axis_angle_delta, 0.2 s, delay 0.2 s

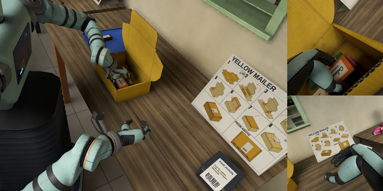R 477 -236 223, 23 88 -42, 97 -26 0, 26, tips 13 20 104, 18 58 105, 4 59 105. L 453 151 41, 0 0 -100, -92 -39 0, 46, tips 13 -9 104, 18 -68 105, 4 -68 105. Base. Camera 385 -657 776, 16 69 -70, 99 -11 12

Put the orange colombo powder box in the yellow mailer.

right position: 0.0 0.0 0.0; gripper: 2.6; thumb: 0.0 0.0 0.0; index: 0.1 0.0 0.0
left position: 0.1 0.4 4.3; rotation: -0.33 0.57 -0.75 2.7; gripper: 5.3; thumb: 0.0 0.3 0.0; index: 0.0 -0.4 0.0; middle: 0.0 -0.3 0.0
base: 0.0 0.0 0.0
